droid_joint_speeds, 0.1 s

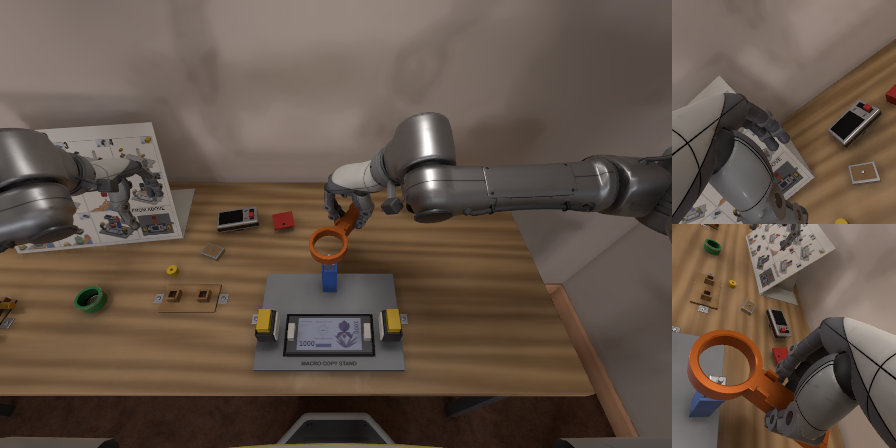R joints 63 51 -72 131 52 -58 38, 515 -19 208, 0 0 -100, 49 87 0, 23, tips 14 25 134, 25 65 135, 6 62 135, -11 47 60. L joints 21 86 -37 132 44 -59 63, 542 391 213, 0 0 -100, -100 1 0, 73, tips 11 -7 134, 25 -96 136, 7 -95 135, -11 -43 71. Torso joints 787. Base. Head 0 52. Camera 131 1 679, 62 0 -79, 0 -100 0

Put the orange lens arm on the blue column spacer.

[0.04, -0.05, -0.13, 0.18, 0.19, 0.12, -0.48, 0.92, 0.000, 0.000, 0.000, 0.000, 0.000, 0.000, 0.000, 0.000, 0.000, 0.000, 0.000, 0.000, 0.00, 0.00, 0.00, 0.00, 0.00, 0.00, 0.00, 0.30, 0.000, 0.000, 0.000, 0.000, 0.000, 0.000, 0.000, 0.000, 0.000, 0.000, 0.000, 0.000, 0.000, 0.000, 0.000, 0.00, 0.00, 0.00]
